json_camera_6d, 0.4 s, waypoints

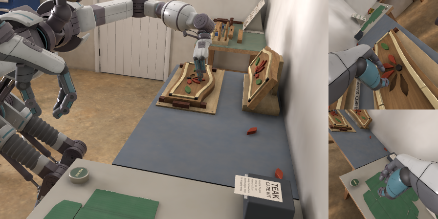R -258 -3 740, -6 89 44, 97 -5 23, 23, tips 21 36 154, 34 79 155, 9 80 155. L 175 -161 1608, 10 92 38, 17 -39 90, 13, tips 22 -35 154, 23 -82 155, 9 -55 85. Camera 609, 6 -90 -44
{"right": {"position": [-0.258, -0.003, 0.740], "rotation": [-0.227, -0.445, 0.866, 0.972, -0.047, 0.231], "gripper": 0.023, "thumb": [0.021, 0.036, 0.154], "index": [0.034, 0.079, 0.155], "middle": [0.009, 0.080, 0.155]}, "left": {"position": [0.175, -0.161, 1.608], "rotation": [-0.980, 0.027, 0.198, 0.172, -0.392, 0.904], "gripper": 0.013, "thumb": [0.022, -0.035, 0.154], "index": [0.023, -0.082, 0.155], "middle": [0.009, -0.055, 0.085]}}

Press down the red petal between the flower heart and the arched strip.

{"right": {"position": [-0.258, -0.003, 0.740], "rotation": [-0.228, -0.445, 0.866, 0.972, -0.047, 0.231], "gripper": 0.023, "thumb": [0.021, 0.036, 0.154], "index": [0.034, 0.079, 0.155], "middle": [0.009, 0.080, 0.155]}, "left": {"position": [0.175, -0.170, 1.603], "rotation": [-0.980, 0.027, 0.198, 0.172, -0.392, 0.904], "gripper": 0.015, "thumb": [0.022, -0.034, 0.154], "index": [0.023, -0.083, 0.155], "middle": [0.009, -0.054, 0.092]}}
